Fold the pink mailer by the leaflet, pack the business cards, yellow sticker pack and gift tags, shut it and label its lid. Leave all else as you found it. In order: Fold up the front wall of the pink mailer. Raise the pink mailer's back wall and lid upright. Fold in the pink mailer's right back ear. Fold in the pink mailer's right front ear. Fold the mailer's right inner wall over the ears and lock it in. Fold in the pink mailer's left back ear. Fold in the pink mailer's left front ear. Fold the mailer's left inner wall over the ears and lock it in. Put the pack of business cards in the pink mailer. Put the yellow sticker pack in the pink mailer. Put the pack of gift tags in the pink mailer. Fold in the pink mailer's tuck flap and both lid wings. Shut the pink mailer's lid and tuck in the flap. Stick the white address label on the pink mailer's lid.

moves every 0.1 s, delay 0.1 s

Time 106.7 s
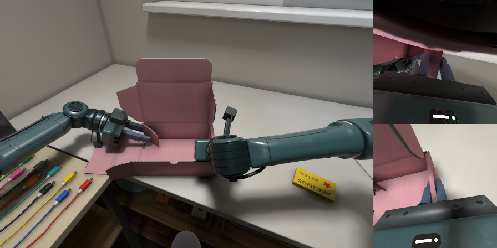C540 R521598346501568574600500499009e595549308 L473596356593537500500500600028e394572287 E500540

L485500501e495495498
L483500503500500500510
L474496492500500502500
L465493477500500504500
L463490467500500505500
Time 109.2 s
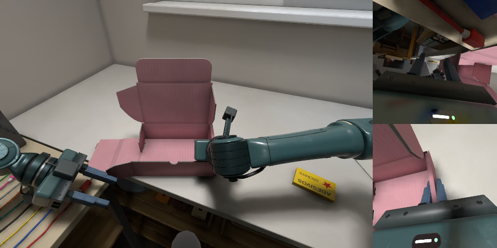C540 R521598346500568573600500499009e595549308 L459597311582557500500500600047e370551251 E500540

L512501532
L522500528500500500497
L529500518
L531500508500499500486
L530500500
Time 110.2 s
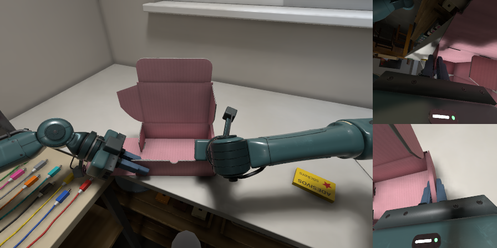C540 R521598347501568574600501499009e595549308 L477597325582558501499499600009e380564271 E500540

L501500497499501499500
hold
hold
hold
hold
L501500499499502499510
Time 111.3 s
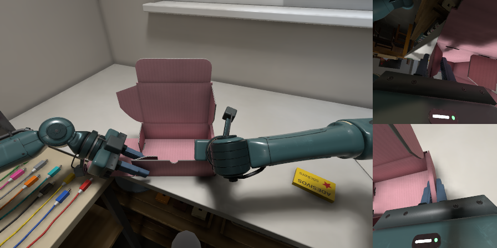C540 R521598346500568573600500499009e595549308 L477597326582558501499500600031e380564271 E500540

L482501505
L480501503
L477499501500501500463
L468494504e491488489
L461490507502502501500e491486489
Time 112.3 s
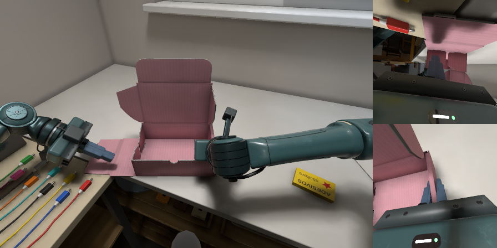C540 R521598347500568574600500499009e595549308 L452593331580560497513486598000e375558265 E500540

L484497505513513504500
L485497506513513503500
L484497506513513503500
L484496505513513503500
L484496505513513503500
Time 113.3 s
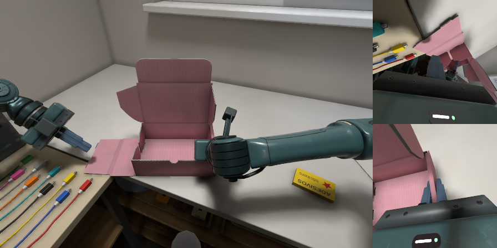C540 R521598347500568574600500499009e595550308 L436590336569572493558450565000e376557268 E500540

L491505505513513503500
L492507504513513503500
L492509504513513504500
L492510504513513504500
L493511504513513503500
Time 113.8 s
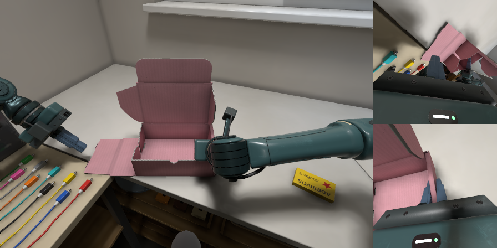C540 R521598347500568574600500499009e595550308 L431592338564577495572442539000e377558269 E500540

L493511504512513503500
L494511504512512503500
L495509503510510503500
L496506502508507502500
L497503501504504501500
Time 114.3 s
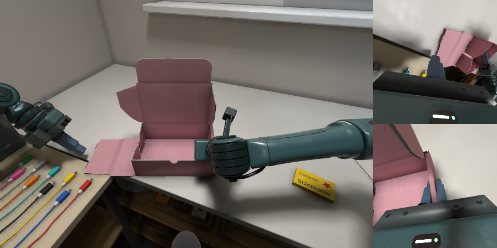C540 R521598347500568574600500499009e595549308 L427598341558581499581442505000e377559268 E500540

hold
hold
hold
R502503501501500506490 L499504502
R503502501501500512500 L499507503500501500500
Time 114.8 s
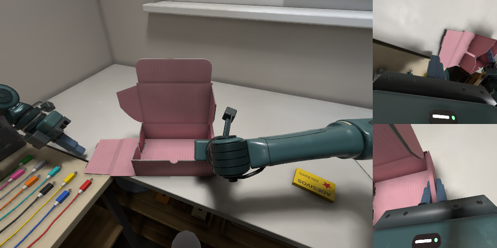C540 R521598347500568574600501499009e595550308 L426599341557582500582443500000e377559268 E500540

R503501500501500512500 L505506502
R503501500501500508500 L512503500
L515501499
L515499500e501498504
R501502500500500500500 L513491500
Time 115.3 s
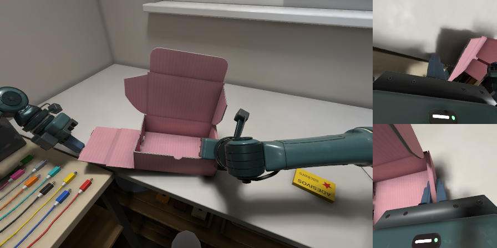C540 R522598347490566574599516499009e602551303 L431601341557582499582443499000e378561269 E500540

L510482500
R500502500500500498500 L510477500
R500502500500500495500 L512475501
R499503501500500493500 L517473500
R498503501501499493500 L522473500500500500514
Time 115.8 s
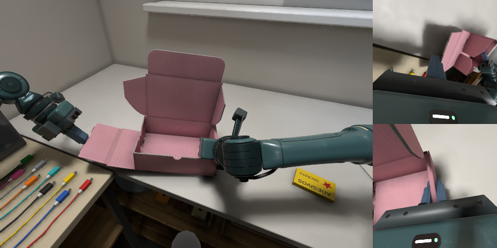C540 R522598347494567574599511498009e601551304 L437590342557582500582443499000e378558272 E500540

R498503501501499493500 L522476500500500504500
R498503501501499493500 L522480500500500509529
L522483500500500514500
L523486500500500518527
L525490501500500519500
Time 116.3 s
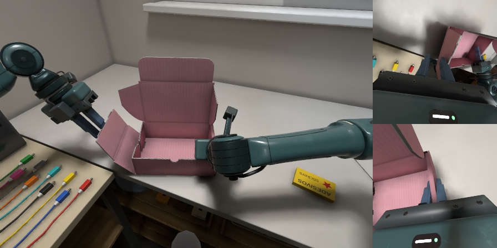C540 R521598347501568573600501498009e596550307 L448579341544590499590456499030e383555281 E500540

L526494500500500519523
L525499500500500519500
R500503501502500500500 L524502500500500518518e527482527
L522506500500500517500e525478523
L519509500501500514507e522480518
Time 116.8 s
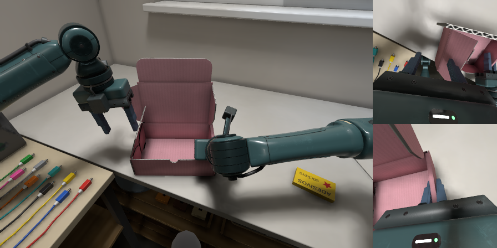C540 R521598347501568573600500498009e595549308 L461577341510599500599490500069e397548298 E500540

L517514500500501508500e515489511
L514516500e509495506
L509512500e503499502
L504505500500500499500e500500500
Le500501500
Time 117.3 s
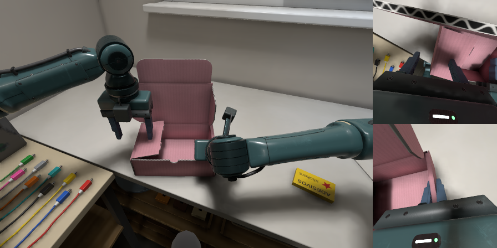C540 R521598347501568573600500498009e595549308 L467583341500600500600500499073e404542303 E500540

hold
hold
L507506503506500500500
L516512508514499500487
L516516510518500502500
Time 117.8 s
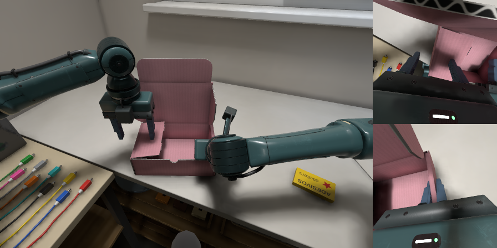C540 R521598347501568573600500498009e595550308 L468584342500600503600500500073e404543303 E500540

L510515511519500504477
L503516511519501506500
L499516510519501506485
L496516509519502506500e498505498
L496516507519502506490e495506497
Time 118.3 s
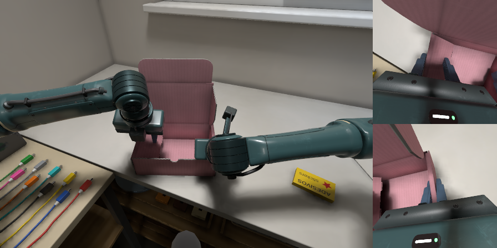C540 R522598347502569572600500497009e595550308 L472591347492593537600508500042e405546304 E500540

L493512505518502505500e492506495
L491508502516503503490e490505493
L492505501510501501467
hold
hold
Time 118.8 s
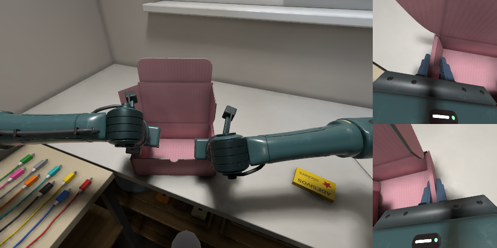C540 R521598347501569572600500498009e595549308 L469593349490577563599514499025e401547301 E500540

hold
L497505501500499503500
L498505501500499501500
L499506501500499496500
L500506501500499491500
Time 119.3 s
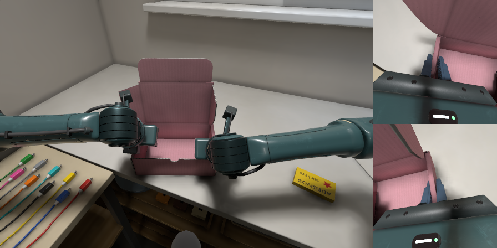C540 R522598347502569572600500498009e595549308 L469593349495578563600507499013e399547299 E500540

L501506500500499493500
L501506500500499497500
hold
hold
L499510501504500500506
L498513501508500501500
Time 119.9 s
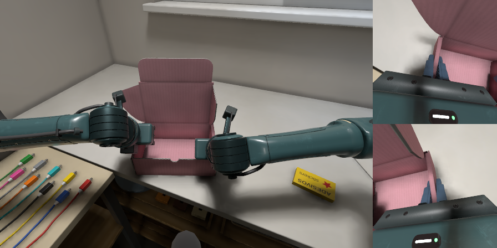C540 R522598347502569572600500498009e595549308 L469593349501578563600499500008e395548296 E500540

L498517500507499500500
L498520499502499500504
L498523499500499500500
L498523500501499500507
hold
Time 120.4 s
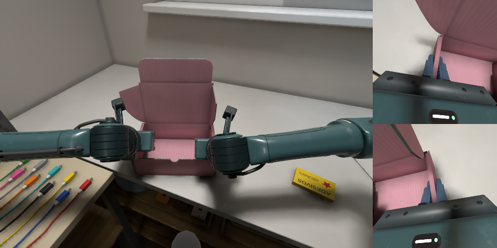C540 R522598347502570572600500498009e595549308 L468595350501570572600500499010e394552296 E500540

L498519499
hold
hold
hold
R500501501500500500500 L500501501500500500500
hold
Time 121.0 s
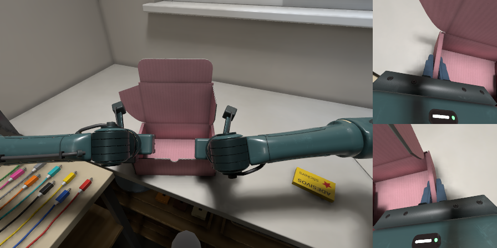C540 R521598347502570572600500498009e595549308 L468597350501570571600500499010e394553295 E500540

hold
hold
R500500500 L500500500500500500500
hold
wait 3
R500500500500500500524 L500500500500500500524
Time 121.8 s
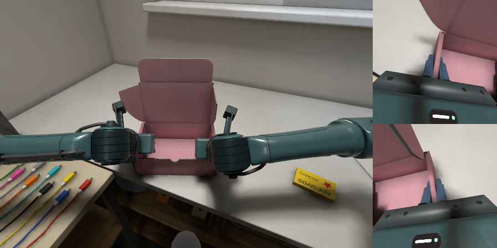C540 R522598347502569572600500498009e595549307 L469597349501571571600500499010e395552295 E500540

hold
hold
R500502500
hold
hold
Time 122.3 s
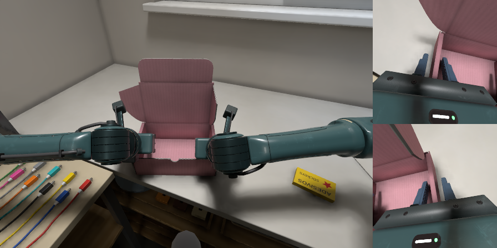C540 R522598347502570572600500498033e595549307 L469597349501571571600500499034e395552295 E500540

R500495498502499500500 L499493500501499500500
R499484494504499501500 L498479498502499500500
R499475490 L496464496
R499472487501500500500 L493455495
R501473486500500499540 L483460499498501501500
R505475485500500500540 L467473506496502501500e474480476
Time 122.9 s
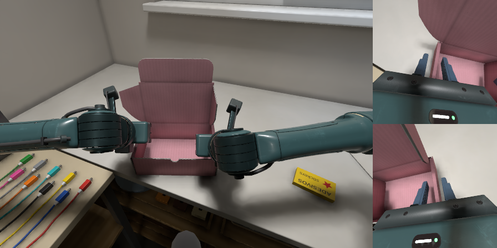C540 R521589343500567574600501499033e596545308 L467583348500569572600500500034e393547294 E500540

R511480487497501500540 L455484512495502500500
R519487492493503500540 L451489514494502500500
R526493497491504501540 L451491515494502501500
R530497499490505501540 L451491515495502501500
R531498500490505501540 L451491514495503501500
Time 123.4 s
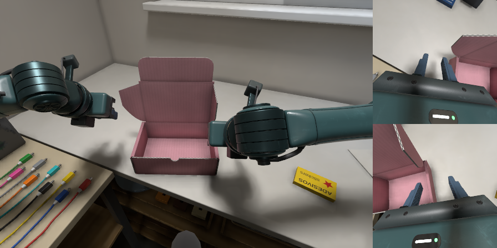C540 R529579338502573568600501495070e603539304 L445573353502576565600501496034e380540279 E500540

R531498500490504501500e514499489 L450491514495503501500e488494477
R531499500490504501500e524497478 L451491514495502500500e491495482
R532499500490504502500 L451491514495502501500e495496487
R532498500491504502500 L451492513494502501500e497497492
R531498500490504501500 L450491514494502501500
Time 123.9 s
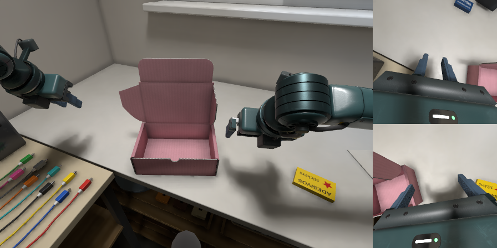C540 R544579338505583555599502488109e616538293 L422569359505581558600500492034e374538268 E500540

R531499500490505501500 L451491515495503501540
R531498501490505501500 L452491515495503501540
R528499501491504500500 L452490515495502501540
R522499500493503500500 L451489516494502501540
R514499500 L457491515495502501540
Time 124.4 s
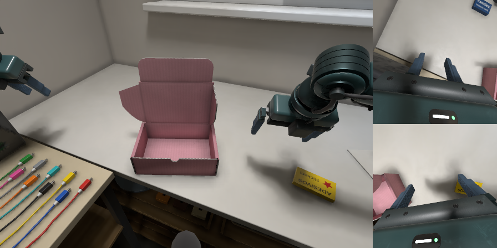C540 R562577338507593537598501479110e624537283 L393563368507587549599500486055e375537270 E500540

R506500500499501500500 L467493512497502501540
R501500500 L479495507498501501537
L490498503
hold
hold
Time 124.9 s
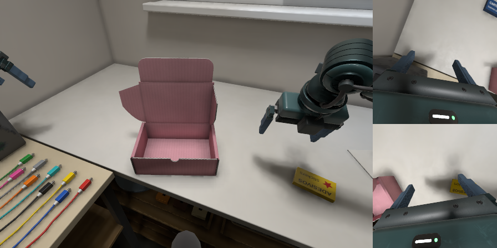C540 R566577338508594534597500478110e625537281 L378560372508590543599499483100e379534278 E500540

hold
B500500497
B500500487
B500500473
B500500458
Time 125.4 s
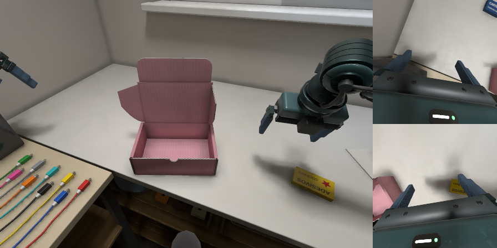C540 R566577338508594534597500478110e625537281 L378560373508590543599500484110e379534277 E500540

B500500446
B500500436
B500500429
B500500425
B500500424
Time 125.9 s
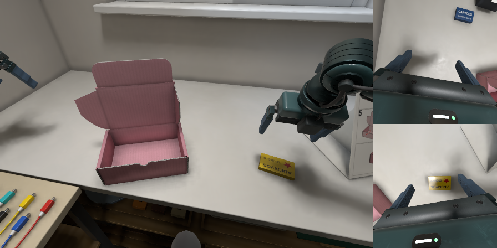C540 R566577338508594534597500478110e625537281 L378560373508590543599500484110e379534277 E500540

B500500427
B500500432
B500500440
B500500451
B500500463
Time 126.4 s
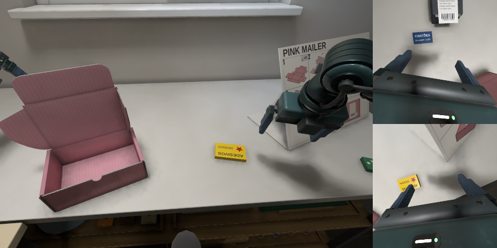C540 R566577338508594534597500478110e625537281 L378560373507590543599500484110e379534277 E500540

B500500478
hold
hold
R521504501499500500500 L490510500502496500500 B500500500
R542508502498500501500 L482519501504492500500
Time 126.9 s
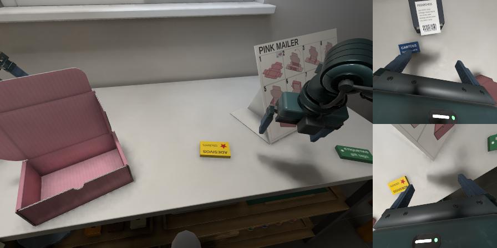C540 R566577338508594534597500478110e625537281 L378560373507590543599500484110e379534277 E500540

R552510502498501501500 L478523501505490500500
R552509502498500501500 L477522502506489500500
R552509502497500500500 L476523501506489501500
R552509502497500500500 L477523501505490501500
R552510503498501500500 L478523501505490500500
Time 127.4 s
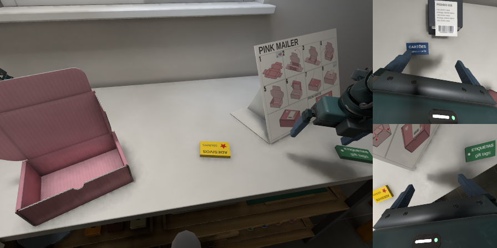C540 R591582339507595530597500478110e633539264 L367571373499586552600501501110e376539271 E500540

R552510503498501501500 L477523501505489500500
R551510502498500501500 L477523501505489500500
R550509503498500500500 L478522501505490501500
R541507502 L482518501505492501500
R529505502499500500500 L487513501503494500500
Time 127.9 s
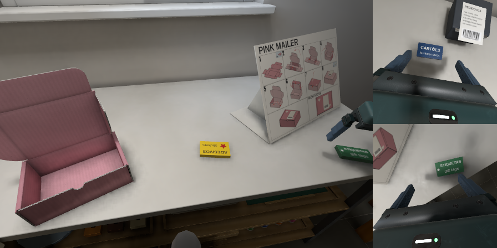C540 R618587340505597525597500477110e636540254 L355583374488581558598500520110e374543268 E500540

R516503500 L493507500502497500500
hold
hold
hold
R504510505 L500510508
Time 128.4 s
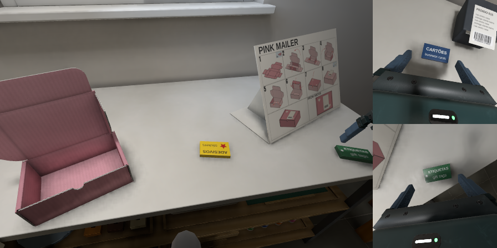C540 R626589340505597524597500477110e636540253 L352587374484579560597500526110e374544267 E500540

R507519509 L499520516
R508526510 L499527519
R506525508500500500470 L499525516500500500475
R504521505 L499520511
R501515503 L499515507
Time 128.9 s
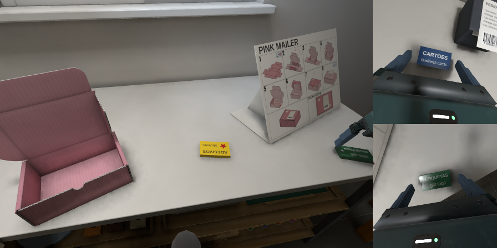C540 R629598343505597524597500477105e636542256 L351596381485579560597500525106e378548275 E500540

R500508501 L499509503e503500505
hold
hold
L500505500499501500494
R500502500499500500494
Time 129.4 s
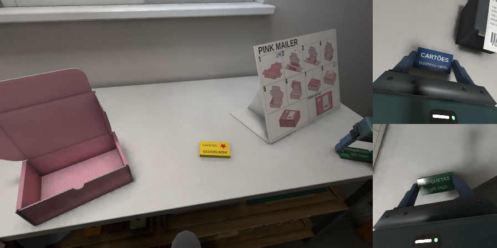C540 R629602344505597524597500477084e635542257 L351600383484578560597500526089e379549278 E500540

hold
L500505499499500500500
hold
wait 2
R499487498 L503482496
R498473496 L506460492
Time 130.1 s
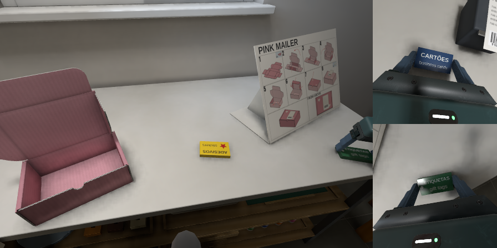C540 R629602344505597523597500477084e635542257 L351599383485579560597500525089e379549278 E500540

R492466495501499500500 L510445488501498500500
R485471493501498500500 L514448484502496500500
R476478493500497499500 L517450483502495500500
R470484492500497500500 L519450482502494500500
R467488492500496500500 L519451482502494501500
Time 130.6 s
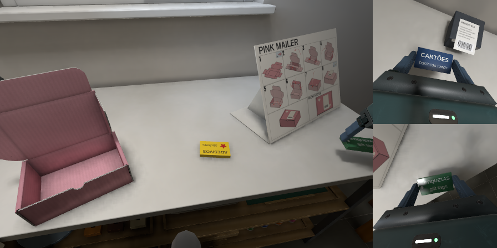C540 R622587341505597524598500480084e636540255 L358573375481577560595500531089e374541268 E500540

R467489492501496500500e500496502 L519451482502494501500
R466490493501496500500e499495503 L520452481502495500500e499492495
R467490492501496500500 L521453480502495500500e499489494
R467490492500496500500 L524457479501494501500e499489495
R467489492500496500500 L528458477501493501500e501488500
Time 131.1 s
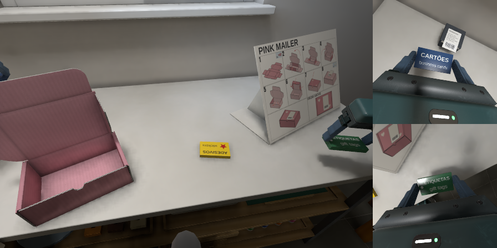C540 R606582337504596526599500487084e636539256 L367550366474575561592500539089e372536263 E500540

R467489492500496500500 L533464475501493500500
R468490493501496500500 L536468474501493500500
R474491494501497501500 L538471472500492500500
R481494495500498501500 L539474471500492500500
R490497497 L541480470499494499500
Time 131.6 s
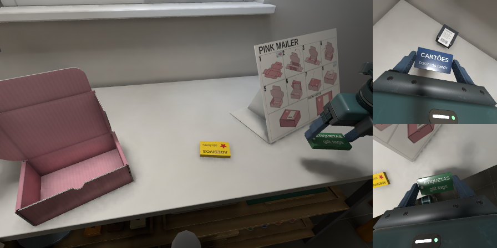C540 R588576333502596528600500493084e634538261 L386529350464573558585500553089e373531264 E500540

R496499500500499500500 L543485468497496498500
L545491467496497497500e507484510
R501500500 L546495466496497497500e506474502
L546497465496497497500e508463496
L546498466495498497500e510460494
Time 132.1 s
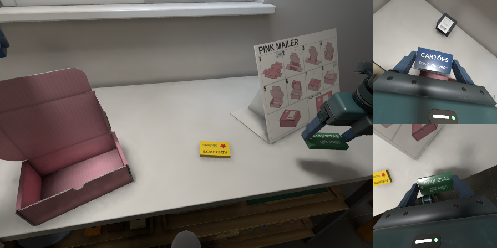C540 R586576333501596528600500495084e634538262 L407524335462576553581500559089e376522268 E500540

L547506469494499496500e513463496
Re500497500 L545516474494500495500e513469498
L539532484493503495500e510478498
L532545494493507495500e505491501
L524553501493508495500e501505507
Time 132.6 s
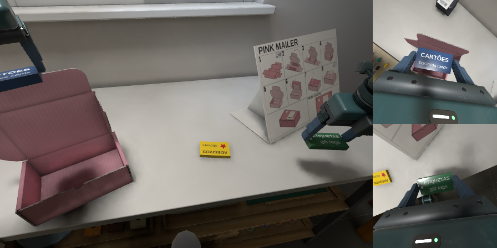C540 R587576333501596528600500495084e634538262 L431532321467583545581500559089e382505266 E500540

L519555504494508495500e499513511
L513555504496505497500e498516512
L508555503e499516513
L505555503e498520514
L503553502
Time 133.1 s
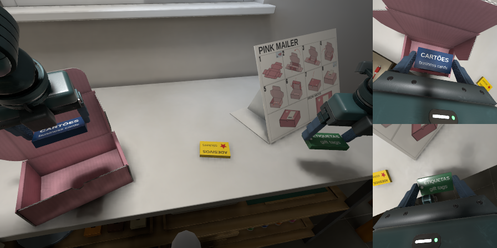C540 R587576333501596528600500495084e634538262 L438561323475587542586500552089e382511272 E500540

L501544501
L500531501
L500516500
L500506500
L500500500500501500500
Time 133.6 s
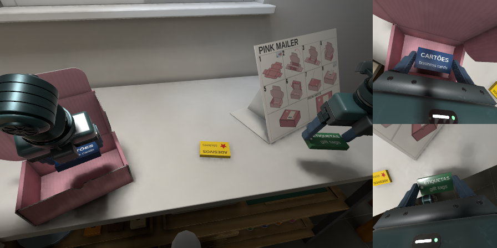C540 R587576333501596528600500495084e634538262 L439578323475587542586500552089e382519277 E500540

hold
hold
L497512503503500502500
L494525506506500503500
L493531507507500504500
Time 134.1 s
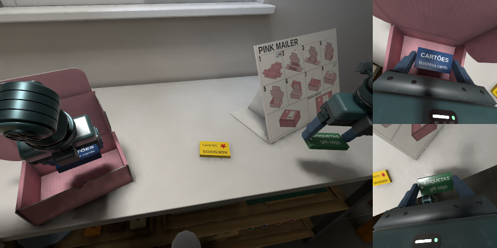C540 R587576333501596528600500495084e634538262 L438581324474586544586500551089e381520277 E500540

L493530506507500504500e503511509
L494531506506500504500
L495530505504500503500
L496525504502500501500
L498518502501500500518
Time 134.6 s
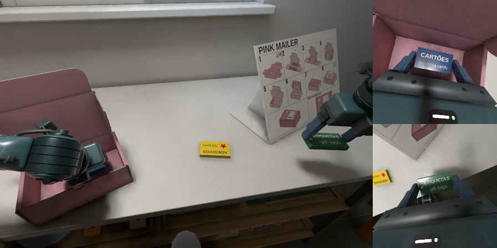C540 R587576333501596528600500495084e634538262 L434598327468579552586501551089e383527282 E500540

L499510500
hold
hold
hold
hold
L502479498497500498500
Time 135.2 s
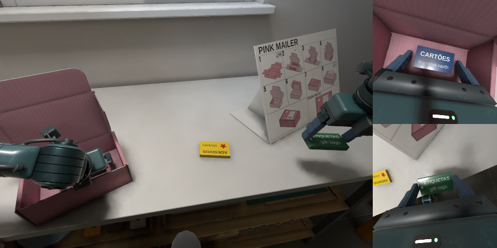C540 R587576333501596528600500495084e634538262 L434601328468579553586500551107e383530283 E500540

L505458496495500496503
L512448494493501496500
L520455493492503496500
L535468494490507495500
L547481495490510495500e525479523
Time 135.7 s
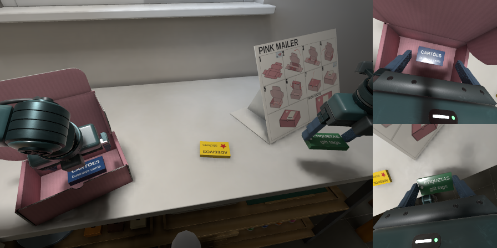C540 R587576333501596528600500495084e634538262 L439583325474585546587500549110e382522280 E500540

L553490500492511496500e534483531
L554495505494511498500e538487533
L553500510496510498500e540491532
L553502514498510499500
L553503515499510499500
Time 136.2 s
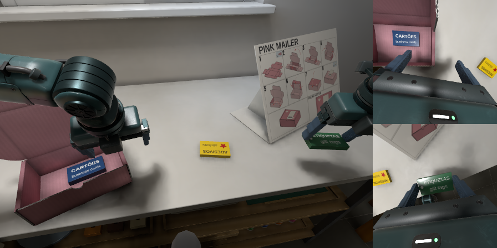C540 R587576333501596528600500495084e634538262 L466577327487592537595501532110e400513295 E500540

L552505515499510499500
L551508515499510499500
L551511515499511499500e544505518
L551513514499510500500
L551513513499510500500
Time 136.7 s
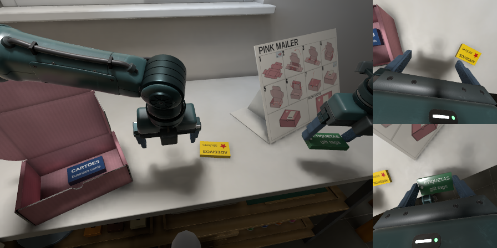C540 R587576333501596528600500495084e634538262 L493581335494593536599500514110e423515308 E500540

L551513513499510499500
L548513514499510499500
L540512512499508499500
L529508508500506499500e525508502
L515504504e513501500
